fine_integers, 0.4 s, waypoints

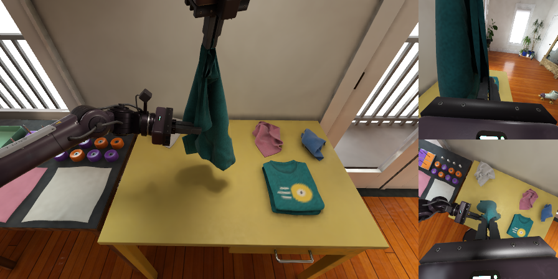R 601 0 1372, 30 16 -94, 48 -88 0, 5. L 566 36 1142, 7 -98 -21, -100 -7 0, 2. Base. Head 0 45. Camera 139 2 1532, 70 0 -71, 0 -100 0
60120,-6,137205,-29176,-7537,-5168,465,56625,3629,114243,14192,-13206,11526,192,0,0,0,-4,7863

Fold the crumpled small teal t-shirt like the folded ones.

60165,29,137228,-29150,-7477,-5319,652,56533,3544,114096,14239,-13236,11499,0,-20,-30,5,-4,7865
